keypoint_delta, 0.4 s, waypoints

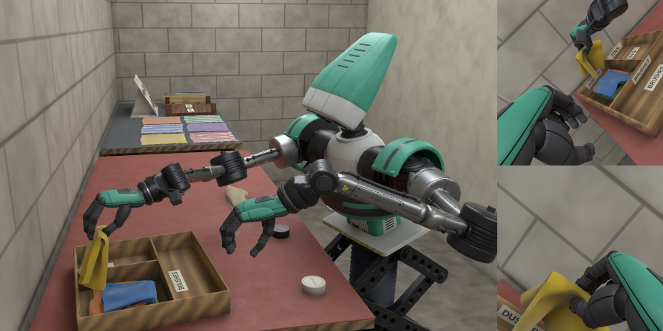R -345 461 1024, -51 83 -24, -75 -56 -35, 0, tips 15 39 123, 20 54 125, 4 54 125, -13 49 122, -27 51 109. L -10 435 911, -26 96 3, 95 26 -14, 30, tips 15 -25 125, 21 -69 126, 4 -69 126, -13 -70 122, -28 -72 109. Base. Camera 641, 0 28 96, 100 0 0

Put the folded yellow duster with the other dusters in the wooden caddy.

R498509478498499502505505506t502521491i500489496m501493497r500500500l500500500 L500500500504501500495499501t500500500i500499500m500500500r500500500l500500500 B500500500
